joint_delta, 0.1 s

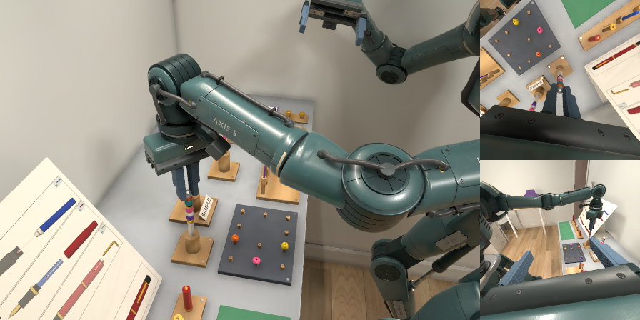R joints 40 31 -8 109 -70 88 -45, 420 -114 332, -3 96 -27, 99 7 15, 110. L joints 78 26 -61 53 67 -102 -19, 612 257 156, 0 0 -100, 66 75 0, 12. Torso joints 413. Camera 400 700 593, 20 -77 -61, -96 -26 1

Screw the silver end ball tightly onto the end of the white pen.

R501500500500500500500500 L514506463499530514221488
